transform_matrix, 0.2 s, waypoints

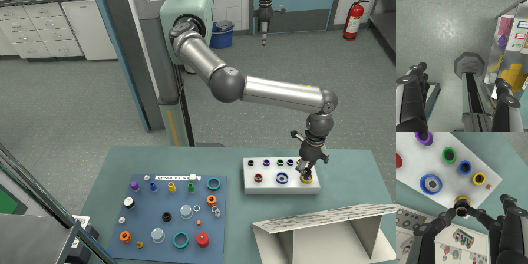R 529 -530 111, 1 1 -100, 72 70 1, 20, tips 0 -20 145, 23 79 145, 0 17 146, -23 79 145. L 381 155 295, 0 0 -100, 0 -100 0, 126, tips 0 76 145, 23 -74 147, 0 -74 147, -23 -74 147. Base. Camera 313 -1157 945, -19 68 -71, 98 14 -12
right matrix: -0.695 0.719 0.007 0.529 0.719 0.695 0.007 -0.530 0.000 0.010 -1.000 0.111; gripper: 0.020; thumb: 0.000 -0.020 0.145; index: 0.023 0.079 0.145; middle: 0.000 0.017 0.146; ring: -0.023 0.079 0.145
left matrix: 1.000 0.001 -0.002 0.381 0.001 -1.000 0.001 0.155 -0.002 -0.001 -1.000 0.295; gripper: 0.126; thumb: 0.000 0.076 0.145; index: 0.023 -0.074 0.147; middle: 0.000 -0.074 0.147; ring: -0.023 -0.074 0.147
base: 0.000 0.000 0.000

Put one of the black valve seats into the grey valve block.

right matrix: -0.696 0.718 0.009 0.529 0.718 0.696 0.008 -0.531 0.000 0.013 -1.000 0.107; gripper: 0.005; thumb: 0.000 -0.013 0.142; middle: 0.000 0.005 0.142
left matrix: 1.000 0.001 -0.001 0.380 0.001 -1.000 0.000 0.154 -0.001 0.000 -1.000 0.295
base: 0.000 0.000 0.001
